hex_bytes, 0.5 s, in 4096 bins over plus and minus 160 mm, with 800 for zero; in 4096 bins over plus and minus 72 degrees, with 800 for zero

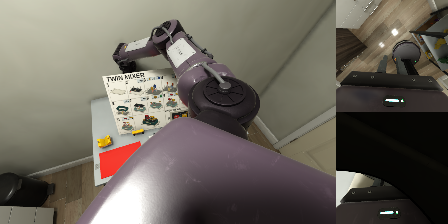R -210 655 604, -8 99 7, 66 0 75, 38. L -392 495 -210, 0 100 0, 45 0 89, 24. Base. Head -63 55. Camera 687, 0 82 57, 100 0 0

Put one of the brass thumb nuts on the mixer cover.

7F5808891800800800FF3800800800800800800C75800800800800800
